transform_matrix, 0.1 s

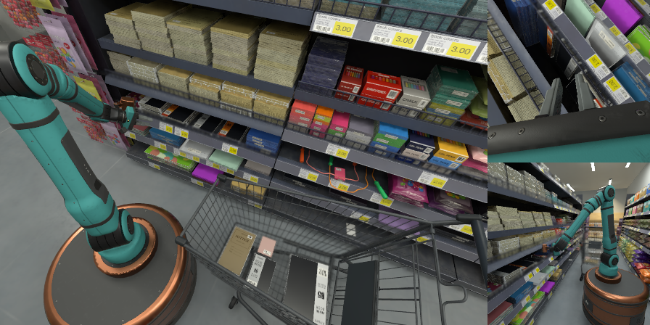R 561 277 705, 71 -43 -56, -43 36 -83, 22. Base. Camera -10 -597 1497, 57 29 -76, 50 -87 4
matrix: -0.560 -0.432 0.707 0.561 -0.826 0.359 -0.434 0.277 -0.066 -0.827 -0.558 0.705; gripper: 0.022
base: 0.000 0.000 0.000

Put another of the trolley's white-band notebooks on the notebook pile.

matrix: -0.694 -0.441 0.569 0.538 -0.717 0.491 -0.495 0.212 -0.061 -0.751 -0.657 0.726
